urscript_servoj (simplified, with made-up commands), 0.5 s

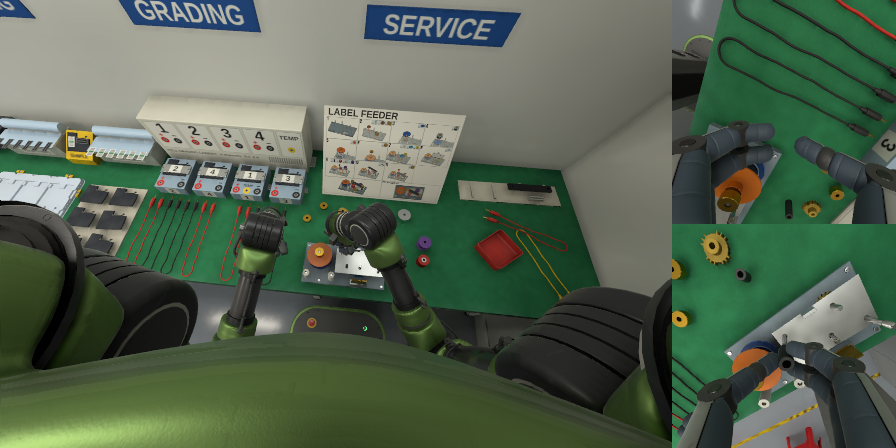R joints -38 -8 134 14 -88 163, 339 15 113, 0 0 -100, -51 -86 0, 5, tips 0 -12 145, 12 11 146, -12 9 146. L joints -12 -24 141 -20 -82 -151, 344 202 85, 0 0 -100, 94 35 0, 18, tips 0 18 130, 12 -17 130, -12 -17 131. Torso joints 602. Base. Camera 92 6 785, 42 4 -91, 10 -100 0
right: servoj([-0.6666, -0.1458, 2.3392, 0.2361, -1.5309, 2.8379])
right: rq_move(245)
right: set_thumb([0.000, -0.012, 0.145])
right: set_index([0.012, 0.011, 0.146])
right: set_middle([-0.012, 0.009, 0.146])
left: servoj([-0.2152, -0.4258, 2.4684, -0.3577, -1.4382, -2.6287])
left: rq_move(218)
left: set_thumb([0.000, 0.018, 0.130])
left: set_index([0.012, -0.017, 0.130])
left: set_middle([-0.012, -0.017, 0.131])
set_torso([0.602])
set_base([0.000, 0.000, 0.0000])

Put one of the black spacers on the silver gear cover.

right: servoj([-0.6695, -0.1680, 2.3109, 0.2337, -1.4786, 2.8261])
right: rq_move(255)
right: set_thumb([0.000, -0.005, 0.142])
right: set_index([0.012, 0.004, 0.144])
right: set_middle([-0.012, 0.004, 0.144])
left: rq_move(219)
left: set_index([0.012, -0.017, 0.131])
